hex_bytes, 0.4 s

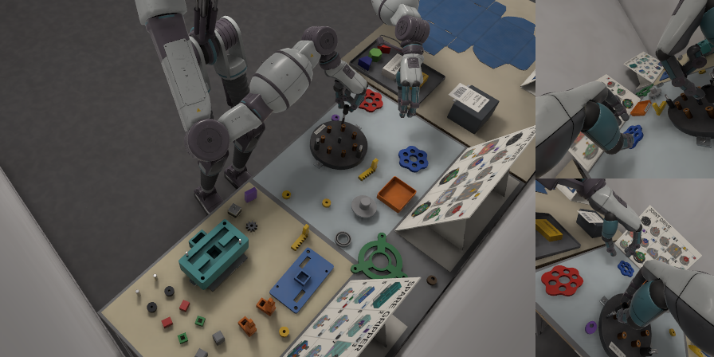R 291 1286 1143, -1 100 -8, 87 -3 -48, 4, tips 22 40 153, 25 73 155, 9 55 78. L 469 1279 1130, -1 88 -48, 1 48 88, 30, tips 21 -33 153, 30 -83 155, 6 -83 155. Base. Camera 2249, 2 83 56, 100 -3 0

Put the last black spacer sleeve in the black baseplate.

80780386E800800800FFF800800800800800800800800800800800800800800800BF9800800800800800800800800800800800800
